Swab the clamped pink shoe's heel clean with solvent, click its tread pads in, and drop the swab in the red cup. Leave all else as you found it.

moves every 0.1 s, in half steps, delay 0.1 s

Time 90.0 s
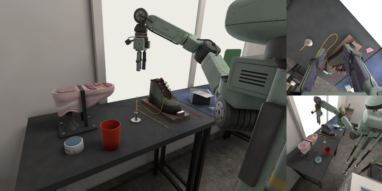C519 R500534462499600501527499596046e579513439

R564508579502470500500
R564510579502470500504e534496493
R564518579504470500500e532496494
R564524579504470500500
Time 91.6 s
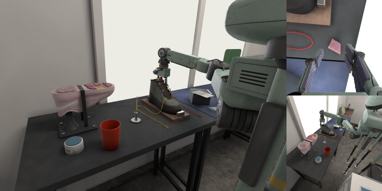C519 R537581509500600500441500581054e597536444

R500508500
hold
hold
R500512500
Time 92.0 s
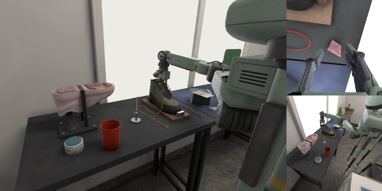C519 R537585510500600500439500579054e597537444

R500522500500502500497
R500524500
R502518500
R502510500
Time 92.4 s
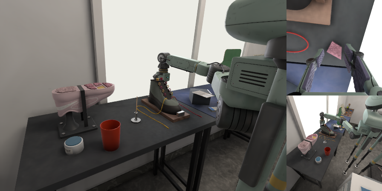C519 R536588509500600500439500579051e598539444

hold
hold
R500500500500500500480
hold
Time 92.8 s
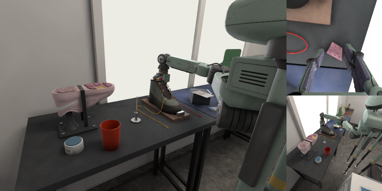C519 R537590509500600500439500579051e598540444

hold
hold
hold
hold
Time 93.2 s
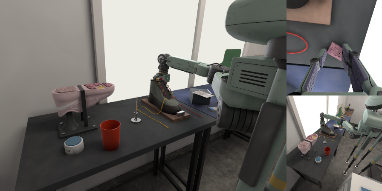C519 R537590509500600500439500579038e598540444

hold
hold
hold
R500500500500500500492
hold
